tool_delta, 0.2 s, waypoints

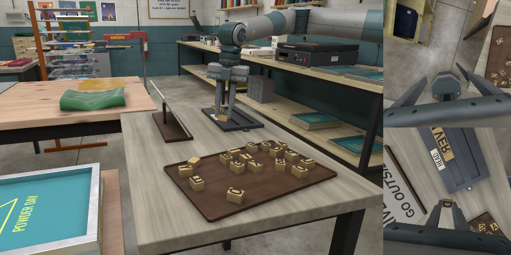R 107 286 888, -8 100 -2, 95 7 -31, 31. L 364 142 316, 0 100 0, -64 0 77, 128. Base. Camera 361, 0 35 94, 100 1 0

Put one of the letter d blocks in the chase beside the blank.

R575498504503499460470 L500500500500500500500 B500500500
